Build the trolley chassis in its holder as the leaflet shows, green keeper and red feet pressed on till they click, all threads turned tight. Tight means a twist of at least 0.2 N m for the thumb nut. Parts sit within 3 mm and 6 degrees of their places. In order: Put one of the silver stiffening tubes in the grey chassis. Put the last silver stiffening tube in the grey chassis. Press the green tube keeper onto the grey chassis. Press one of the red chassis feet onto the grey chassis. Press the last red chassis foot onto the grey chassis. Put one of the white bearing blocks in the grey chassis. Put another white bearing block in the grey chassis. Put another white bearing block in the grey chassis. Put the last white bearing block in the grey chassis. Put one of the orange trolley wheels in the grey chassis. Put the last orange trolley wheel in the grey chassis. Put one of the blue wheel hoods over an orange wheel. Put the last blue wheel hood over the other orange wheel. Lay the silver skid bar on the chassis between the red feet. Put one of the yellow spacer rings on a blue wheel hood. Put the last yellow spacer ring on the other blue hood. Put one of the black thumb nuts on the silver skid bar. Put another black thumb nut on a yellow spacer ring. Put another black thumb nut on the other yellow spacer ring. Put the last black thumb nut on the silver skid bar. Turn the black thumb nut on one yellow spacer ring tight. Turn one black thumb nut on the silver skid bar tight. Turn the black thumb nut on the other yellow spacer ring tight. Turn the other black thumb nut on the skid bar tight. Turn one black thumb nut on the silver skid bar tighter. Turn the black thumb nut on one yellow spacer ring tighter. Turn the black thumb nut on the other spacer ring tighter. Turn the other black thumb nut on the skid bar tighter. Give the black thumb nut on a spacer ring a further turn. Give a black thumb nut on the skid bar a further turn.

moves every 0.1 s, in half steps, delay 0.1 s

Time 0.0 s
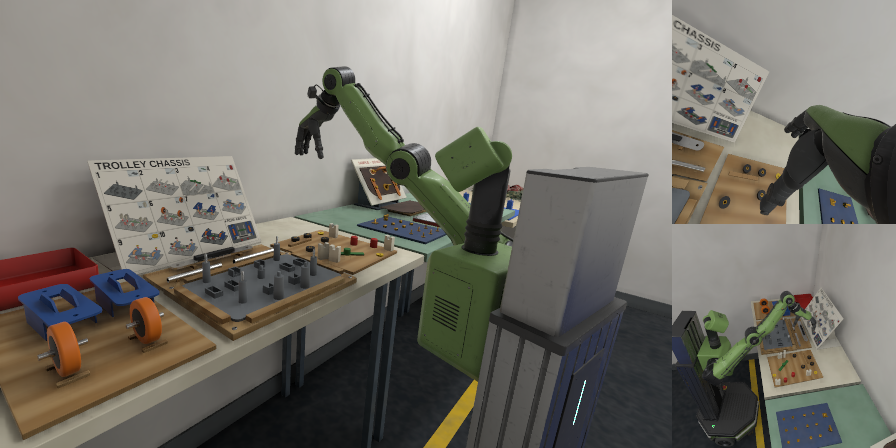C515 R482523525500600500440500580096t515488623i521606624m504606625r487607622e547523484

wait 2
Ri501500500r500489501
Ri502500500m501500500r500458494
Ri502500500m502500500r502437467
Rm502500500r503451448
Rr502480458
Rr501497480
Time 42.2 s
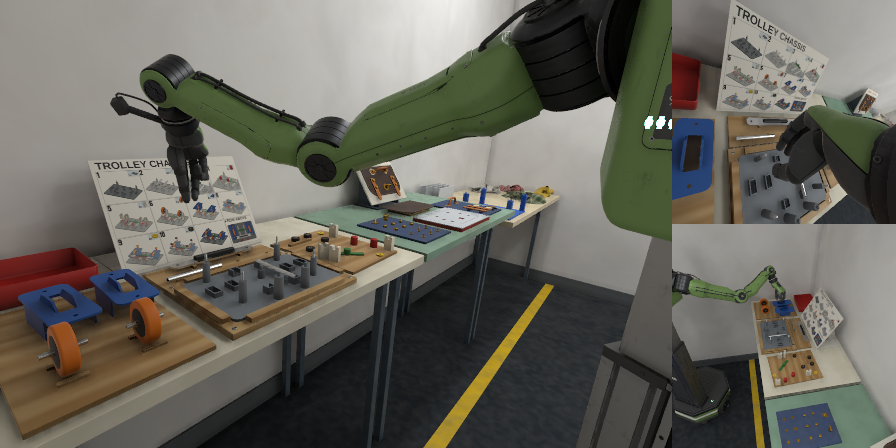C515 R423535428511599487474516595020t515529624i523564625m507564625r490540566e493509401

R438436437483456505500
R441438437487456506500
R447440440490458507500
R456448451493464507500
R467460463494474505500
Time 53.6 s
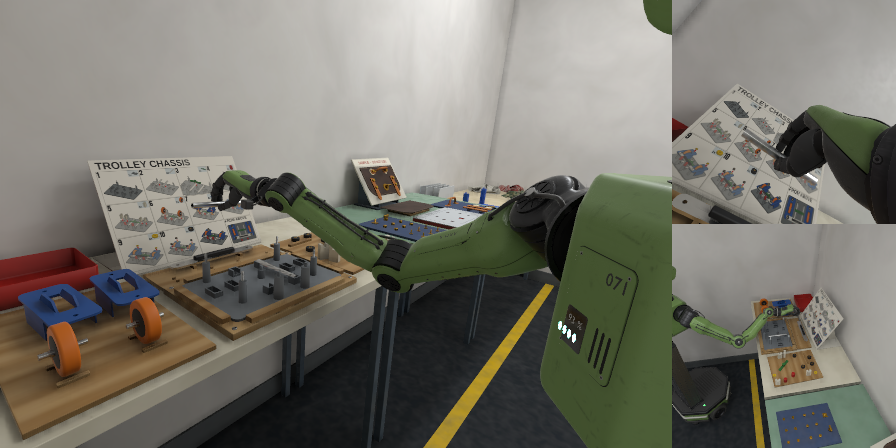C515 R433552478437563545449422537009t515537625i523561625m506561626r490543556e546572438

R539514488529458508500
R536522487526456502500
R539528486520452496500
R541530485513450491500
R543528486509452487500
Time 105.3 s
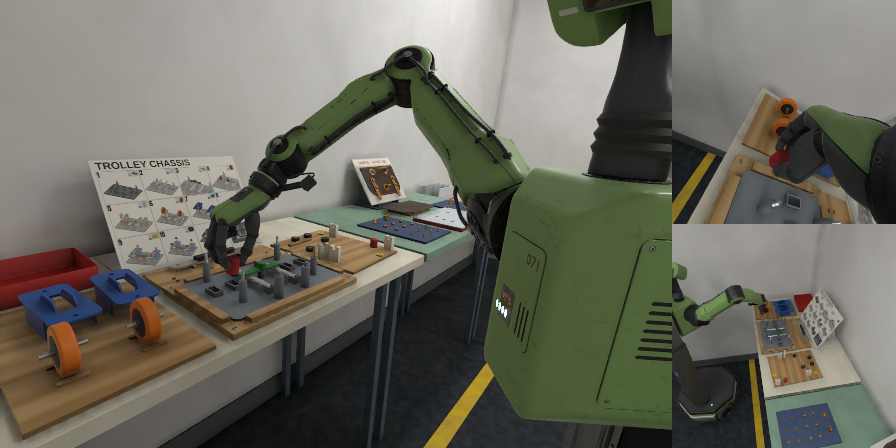C515 R458565410498600498426497432016t515530624i524562625m506561626r490543556e533476440

R508500493501496494500
R503500499m500493497
hold
hold
B500500495
B500500482
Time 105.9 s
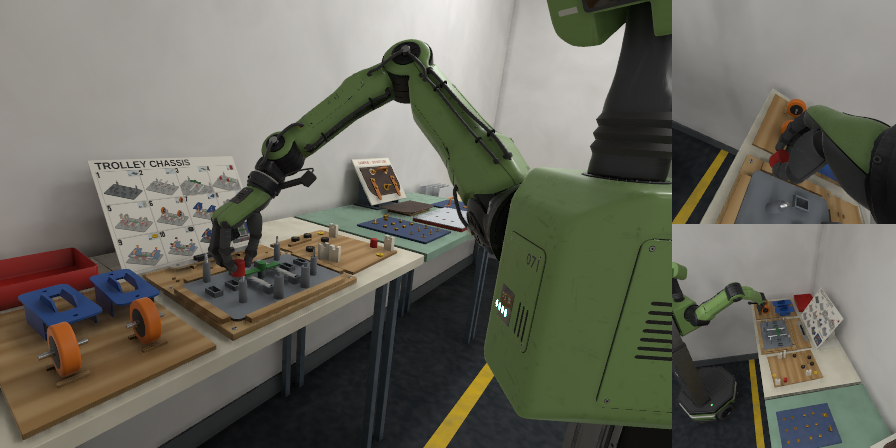C515 R458565410499600498427498432016t515530625i524562625m506561625r490543556e533476440

B500500463
B500500450
B500500447
B500500454
B500500468
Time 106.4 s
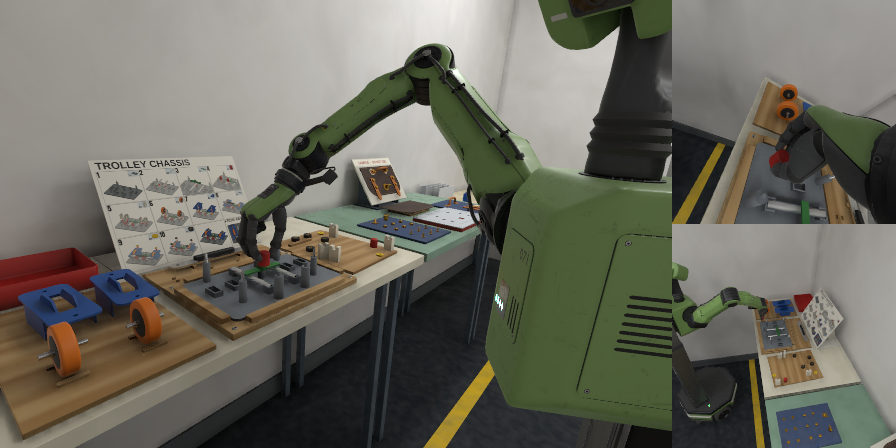C515 R471565428499600498417498444016t515530625i524562625m506561625r490543556e551476446

hold
hold
hold
hold
hold
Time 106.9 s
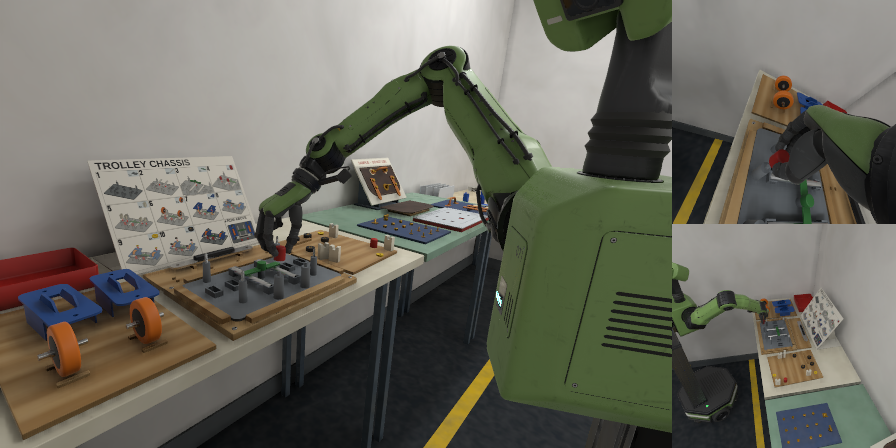C515 R474565432499600498415498447016t515530625i524562625m506561625r490543556e553476447

hold
R499512498501506498500
R497522497501510496500
R497524497502508499500
R498520499504504501500
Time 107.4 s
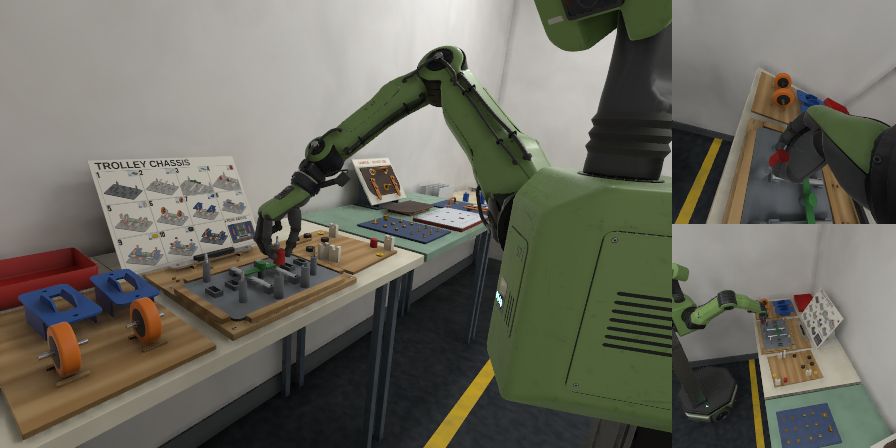C515 R474568432500600498413499451016t515530625i524562625m506561625r490543556e551476446

R500512500
hold
hold
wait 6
R502502499501500498500
R502506499499498498500
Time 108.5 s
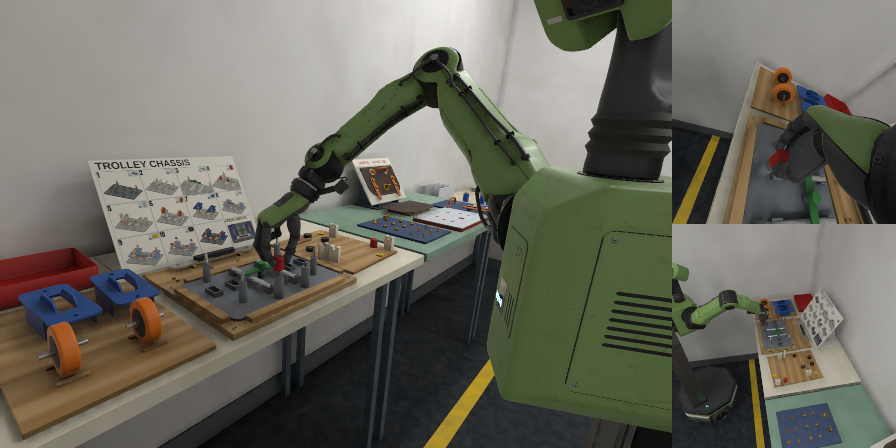C515 R474570432500600500412500452016t515530625i524562625m506561625r490543556e550476447

R502508499
R500506500500502500500
R500506500
R501510498501502498500
R500506500500502500500
